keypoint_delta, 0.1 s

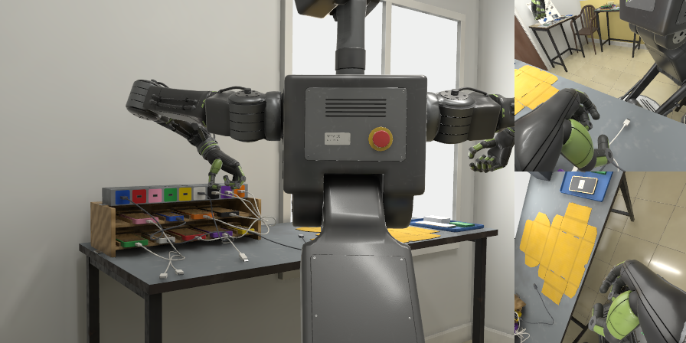R 638 38 1497, -91 42 1, 36 77 53, 8, tips 17 30 107, 18 64 108, 6 44 74, -10 40 66, -21 39 59. L -91 122 1427, -5 89 -46, -99 -1 10, 15, tips 17 -26 107, 17 -68 108, 6 -43 74, -10 -40 66, -21 -40 59. Base. Camera 303, 0 5 100, 100 -1 0

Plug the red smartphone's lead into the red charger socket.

R500500500497496497501503502t500500500i500500500m500500500r500500500l500500500 L500500500495500500503500499t501500500i500500500m500500500r500500499l500500500 B501499502
